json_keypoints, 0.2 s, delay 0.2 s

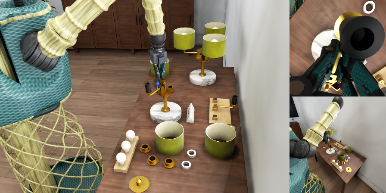R 641 -190 220, 0 0 -100, 98 -17 0, 9. Base. Camera 0 -1370 937, 35 77 -53, 89 -46 -7
{"arm": {"points": [640.7, -189.8, 339.7, 626.5, -187.7, 219.7, 655.3, -192.8, 219.7]}, "base": [0.0, 0.0, 0.000]}

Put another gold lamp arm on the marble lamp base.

{"arm": {"points": [640.4, -190.2, 328.1, 630.5, -188.9, 208.1, 650.6, -192.4, 208.1]}, "base": [0.1, 0.0, 0.000]}
